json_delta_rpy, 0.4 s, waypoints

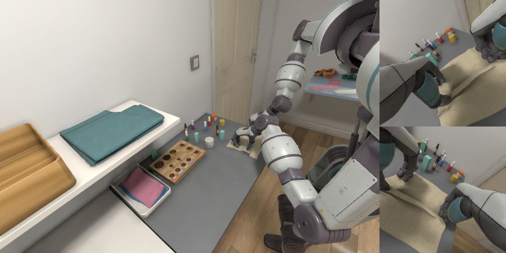R 258 -415 16, 0 0 -100, 95 -31 0, 0, tips 18 73 144, 29 59 150, 7 50 148. L 330 -252 22, 0 -1 -100, -90 43 0, 40, tips 22 -28 154, 30 -88 154, 6 -88 154. Base. Camera 355 606 755, 28 -78 -57, -96 -27 -9

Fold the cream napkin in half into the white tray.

{"right": {"position": {"x": 0.5, "y": -1.4, "z": 4.2}, "rotation": {"roll": -0.2, "pitch": 0.1, "yaw": 0.0}, "thumb": {"thumb_x": 4.0, "thumb_y": -13.0, "thumb_z": 6.0}, "index": {"index_x": 0.0, "index_y": 2.1, "index_z": 2.1}, "middle": {"middle_x": -1.0, "middle_y": 11.0, "middle_z": 5.0}}, "left": {"position": {"x": 0.0, "y": -0.1, "z": 5.6}, "grip": 0.35, "thumb": {"thumb_x": 0.0, "thumb_y": 0.9, "thumb_z": -1.0}, "index": {"index_x": 0.0, "index_y": -1.0, "index_z": 0.0}, "middle": {"middle_x": 0.0, "middle_y": -1.0, "middle_z": 0.0}}}
